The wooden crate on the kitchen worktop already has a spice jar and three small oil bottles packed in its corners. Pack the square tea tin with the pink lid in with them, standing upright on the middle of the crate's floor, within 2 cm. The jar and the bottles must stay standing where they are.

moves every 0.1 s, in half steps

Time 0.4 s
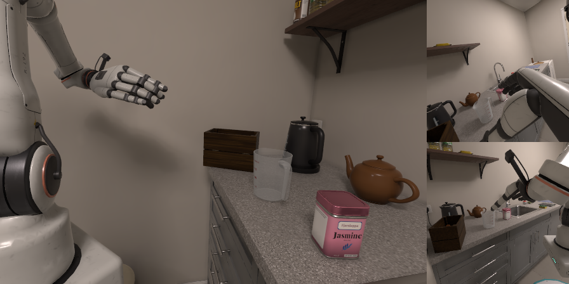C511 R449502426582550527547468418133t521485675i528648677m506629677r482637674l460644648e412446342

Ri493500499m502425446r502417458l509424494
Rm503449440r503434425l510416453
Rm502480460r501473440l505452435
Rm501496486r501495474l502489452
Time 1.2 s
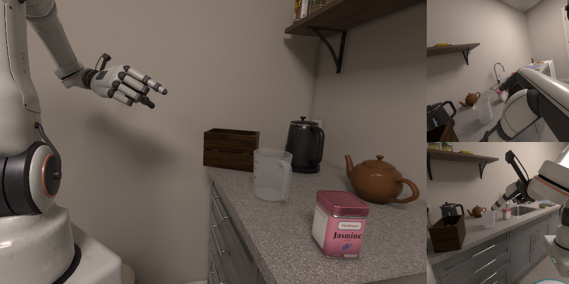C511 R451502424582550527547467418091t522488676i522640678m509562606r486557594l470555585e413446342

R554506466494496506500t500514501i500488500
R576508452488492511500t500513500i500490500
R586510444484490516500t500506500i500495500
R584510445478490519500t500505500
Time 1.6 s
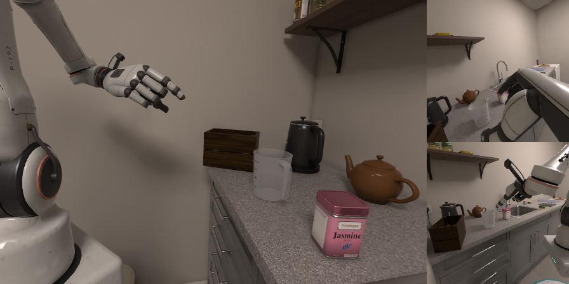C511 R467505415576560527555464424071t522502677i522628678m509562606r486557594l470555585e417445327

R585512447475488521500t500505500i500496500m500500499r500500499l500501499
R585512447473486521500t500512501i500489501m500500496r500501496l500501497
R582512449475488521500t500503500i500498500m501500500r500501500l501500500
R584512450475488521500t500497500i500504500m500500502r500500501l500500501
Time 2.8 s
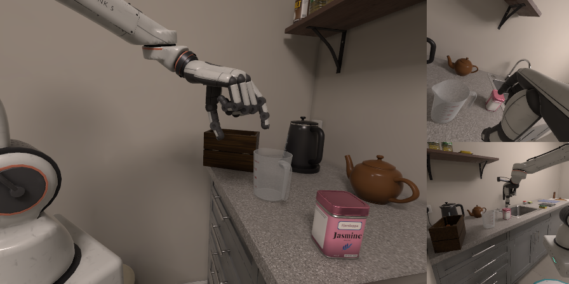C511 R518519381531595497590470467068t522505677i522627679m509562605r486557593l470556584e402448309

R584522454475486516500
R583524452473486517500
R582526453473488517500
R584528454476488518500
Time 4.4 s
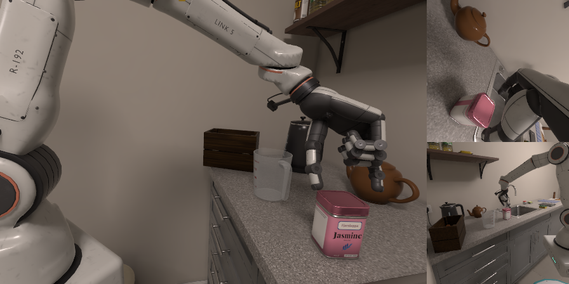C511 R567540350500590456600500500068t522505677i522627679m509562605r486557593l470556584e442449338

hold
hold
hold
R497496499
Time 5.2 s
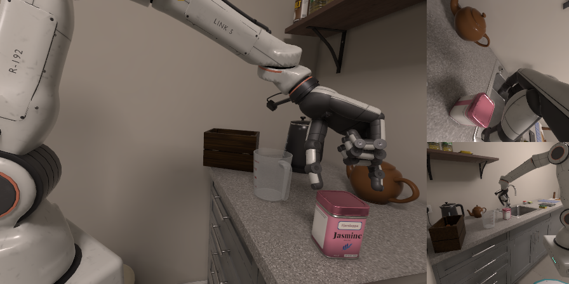C511 R567540350500590456600500500068t522505677i522627679m509562605r486557593l470556584e441449338

R495526503
R495542503
R496546502
R496546502
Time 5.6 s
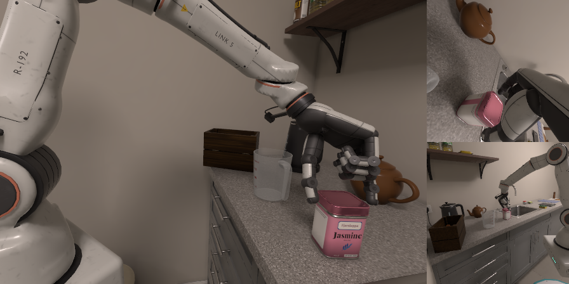C511 R567549351500590456600500500068t522505677i522627679m509562605r486557593l470556584e443450339

R498536501500500500500t500502500i500499500
R497528499t500508500i500494500
R497516499t500511500i500490500
R497508499t499511500i499490500
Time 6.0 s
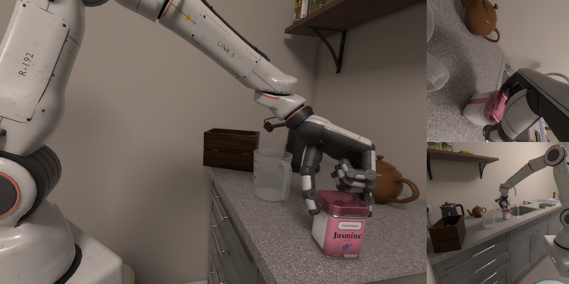C511 R566554351500590456600500500055t522514677i522618679m509562605r486557593l470556584e446450340

Rt499510500i499490500
Rt500509500i500489500
Rt500498500i500500499
Rt501506499i501493499m500500498r500500498l500500498
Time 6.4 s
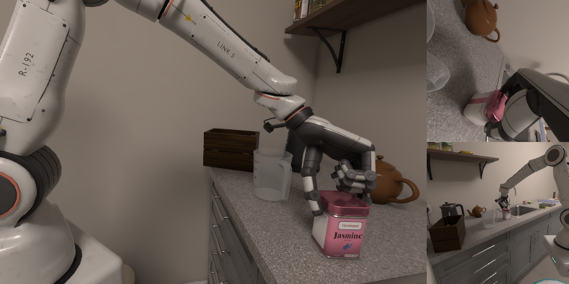C511 R566554351500590456600500500047t521519677i521613678m509562605r486557593l470556584e446450340

Rt501515498i502485498m500499495r500500496l500500496
Rt501521497i502479497r500500496l501500496
Rm500500495r500500496l501501496
Rt501523497i502475496m500500495r500500496l501501496
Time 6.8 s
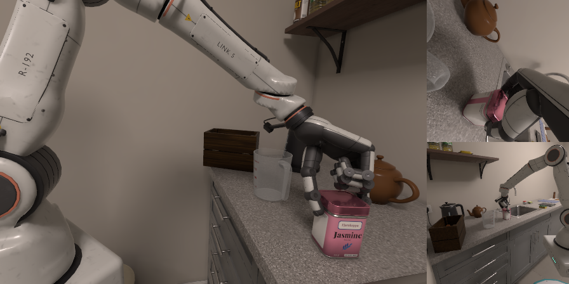C511 R566554351500590456600500500043t522522676i522611678m509561599r486557588l470557579e446450340

Rm500500496r500501496
Rm500500496r500501496l500501497
R499488498i502476496m500500496r500501496l500501497e503492501
R499472498m500500496r499501496l500501497e503476501
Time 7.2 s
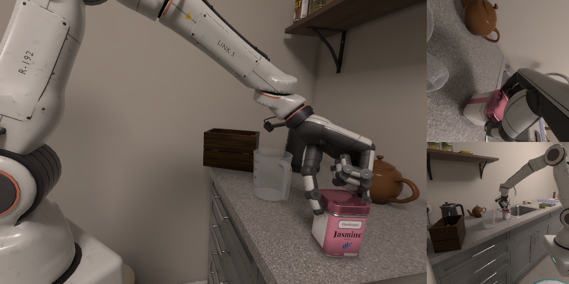C511 R566553351500590456600500500043t522521677i521610678m509561593r486558583l470558575e446450340

R498456501m500501496l500501497e500462500
R498444501r499502498l500501498e497456499
R498444501m500502498e497456499
R497452499e500458500
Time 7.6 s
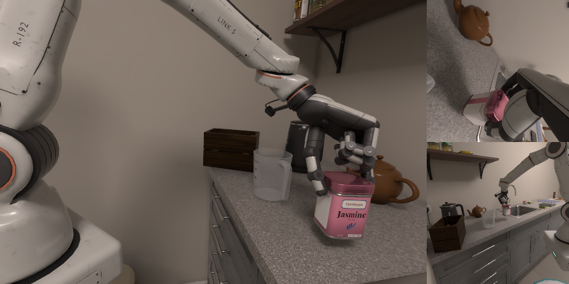C511 R566542351500590456600500500044t522521677i521610678m509563590r486560580l469559573e445441340

R497458499r500502499e500458500
R497454499e500458500
R497460499e503460501
R499474498e506466503
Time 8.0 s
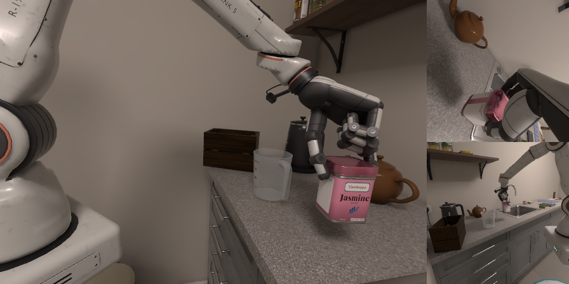C511 R566534351500590456600500500044t522521677i521610678m509564589r486561580l469559572e445432340

hold
hold
R498496501500500500500
hold
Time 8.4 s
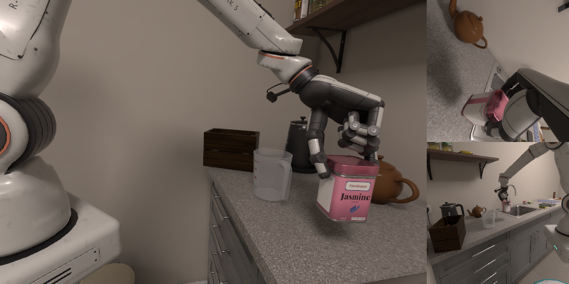C511 R567534351500590456600500500044t522521677i521610678m509564589r486561580l469559572e446430340

hold
R496478500
R494458506
R491436516500494500500
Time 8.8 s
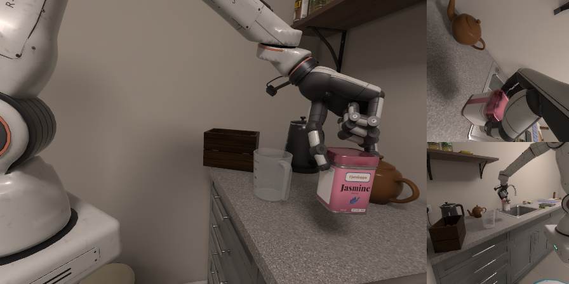C511 R566528352500590456600500500044t522521677i521610678m509564589r486561580l469559572e444429340

R487426530500488500500
R480426543500478500500
R476434552500468500500
R475446555500464500500
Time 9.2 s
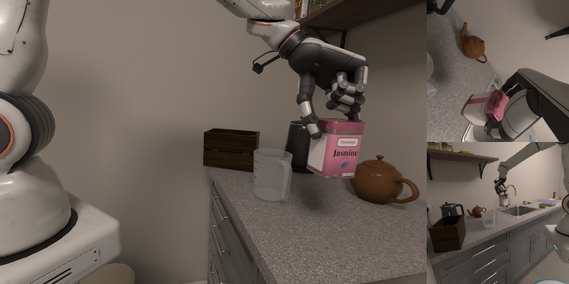C511 R563514362509590457598500519044t522521677i521610678m509564589r486561580l469559572e436426337

R476460552500464500500
R476468552501462502500
R476472552501462502500
R477474554503462501500
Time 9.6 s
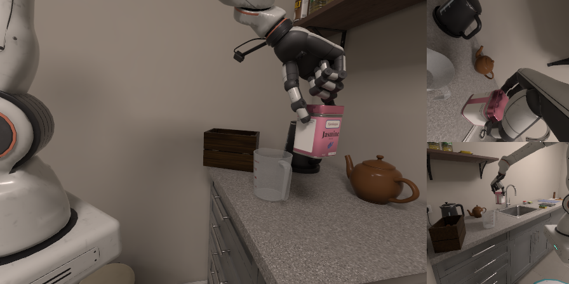C511 R559507374520589460589501546044t522521677i521610678m509564589r486561580l469559572e429425335

R476476556503464501500
R476480556503464501500
R476484556501462502500
R476484556500462500500
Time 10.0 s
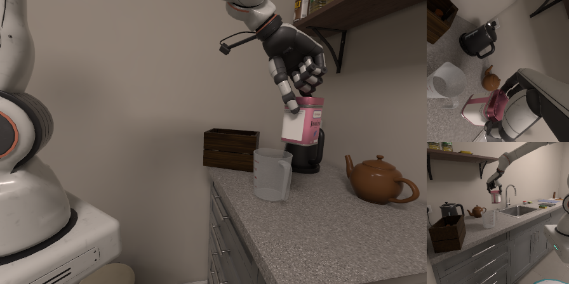C511 R555503387530589467573501569044t522521677i521610678m509564589r486561580l469559572e425425333

R476486556503464501500
R476488556503462501500
R478490555503462501500
R479492554503464501500
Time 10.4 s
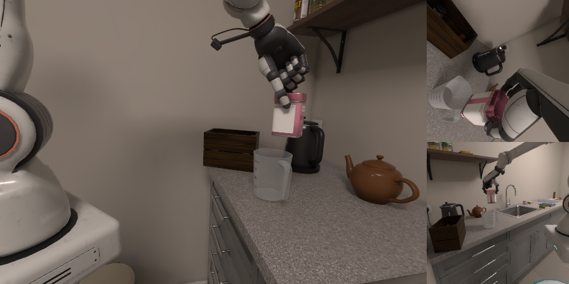C511 R550501400538589477551500586044t522521677i521610678m509564589r486561580l469559572e424424333

R478492555501464502500
R478494555501464502500t500523497
R478496555503464501500
R478496555503464501500
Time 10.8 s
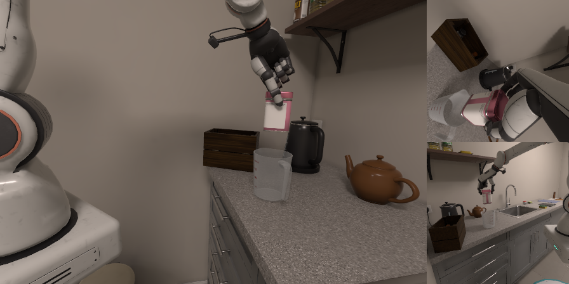C511 R546500413543589488526501597044t521521677i521610678m509564589r486561580l469559572e426425334

R478496555501464502500
R477498558501462502500
R479500557501462502500
R480500556501462502500
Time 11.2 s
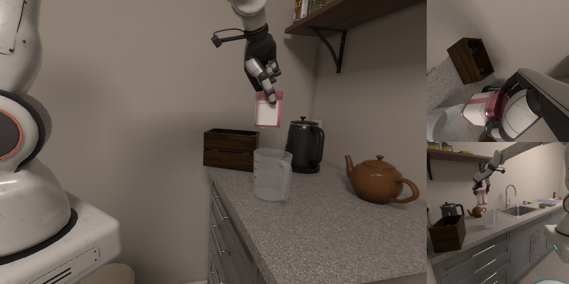C511 R542499426545589500497501600044t521521676i521610678m509564589r486561580l469559572e431426337

R480500556502462504500
R479502554502462504500
R480504556501462502500
R479504557501462502500
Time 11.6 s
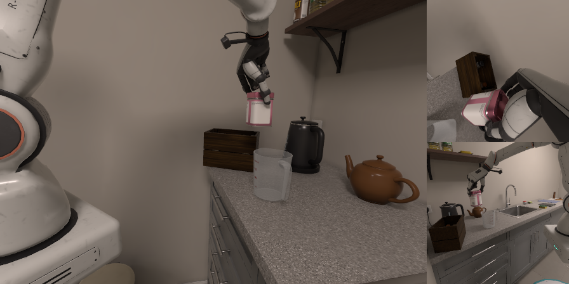C511 R538500440542590513469501595044t521521676i521610678m509564589r486561580l469559572e438428343

R479504557501462502500
R481504553501464502500
R480504556501464502500
R480506556501464502500
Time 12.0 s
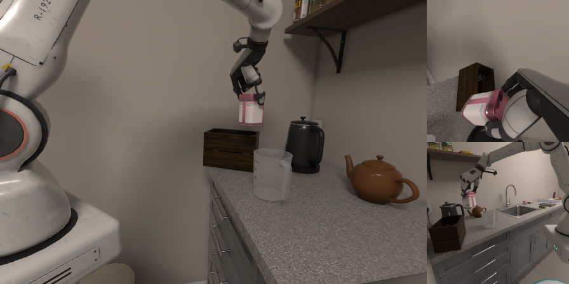C511 R533501453537590524444501583044t521521676i521610678m509564589r486561580l469559572e448432351

R482506555501464502500
R481506553501464502500
R480506556500464500500
R482508555502464499500
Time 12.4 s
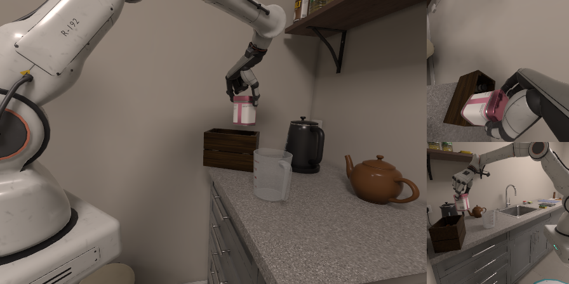C511 R529503466529590533423501564044t521521676i521610678m509564589r486561580l469559572e457440361

R481510558501462502500
R481510561501464502500
R481512565500468500500
R479514562500476500500
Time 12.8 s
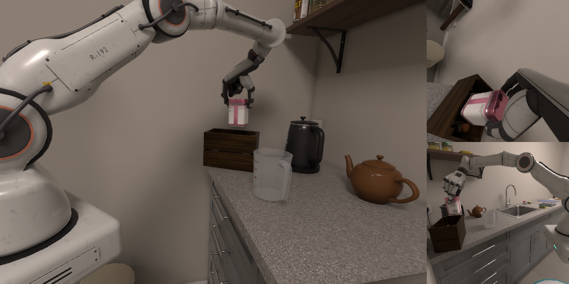C511 R525506480519590539409500542044t521521676i521610678m509564589r486561580l469559572e468456374

R481512553502486499500
R485508540502492499500
R487504527
R494502515
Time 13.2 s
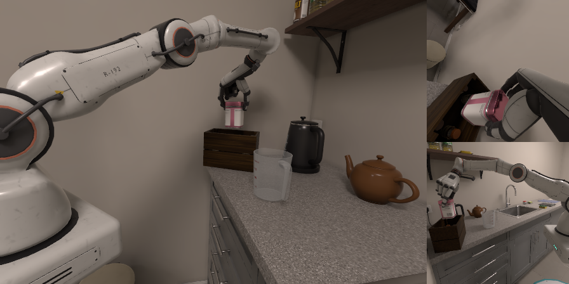C511 R522509489516590540407501537044t521521676i521610678m509564589r486561580l469559572e472469383

hold
hold
hold
hold
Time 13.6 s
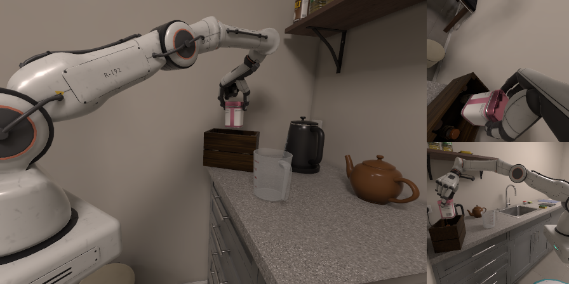C511 R522509489517590540407500537044t521521676i521610678m509564589r486561580l469559572e472470384

hold
hold
R499496494
hold
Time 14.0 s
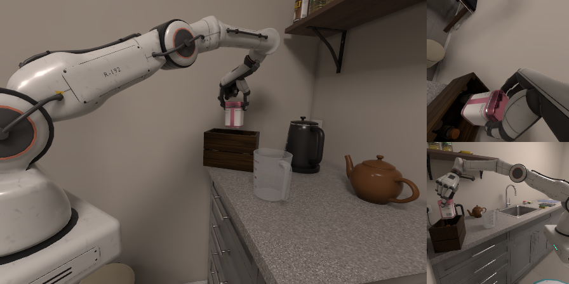C511 R522509489517590540407500537044t521521676i521610678m509564589r486561580l469559572e472470384

hold
hold
R495518498
R493540499
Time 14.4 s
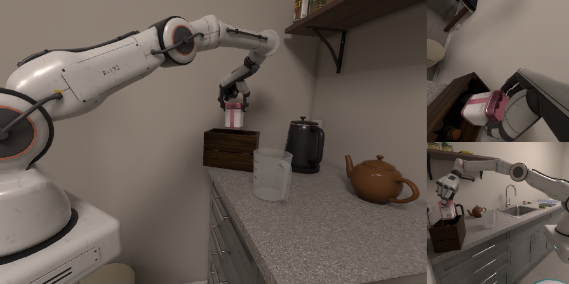C511 R522512489517590540407500537044t521521676i521610678m509564589r486561580l469559572e472468383

R492560502
R494570501
R496580500
R497580499
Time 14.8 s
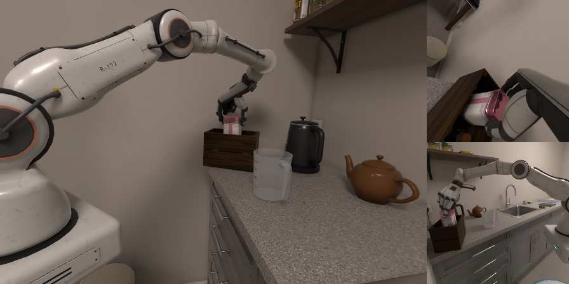C511 R521528490517590540407500537044t521521676i521610678m509564589r486561580l469559572e470465382

R497582499
R498580496t502523497
R498570496
R498558496
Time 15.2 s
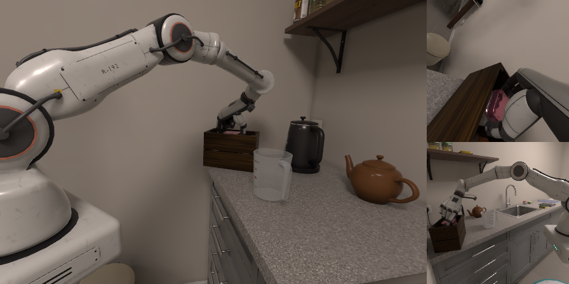C511 R520545490516590540407500537044t521521677i521610678m509564589r486561580l469559572e471467383

R499540498
R499528498
R498518496
R498510496
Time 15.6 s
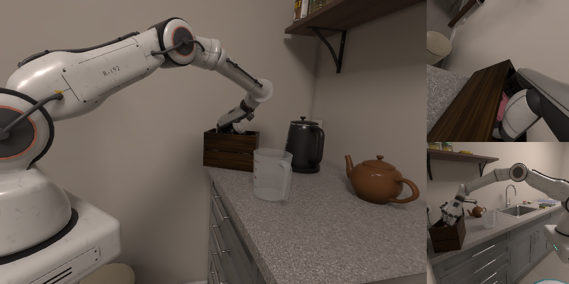C511 R520552490517590540407500537044t521521677i521610678m509564589r486561580l469559572e472469384

R499502498
hold
hold
R499498498
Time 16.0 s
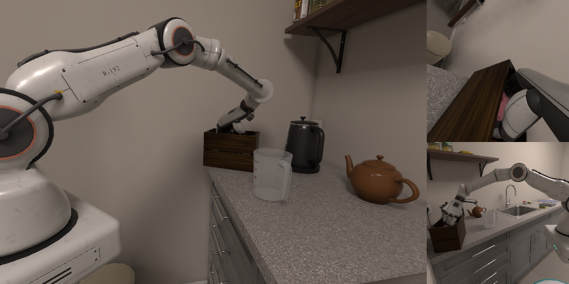C511 R520552490516590541407500537044t521521677i521610678m509564589r486561580l469559572e472469384

hold
hold
hold
R499496498
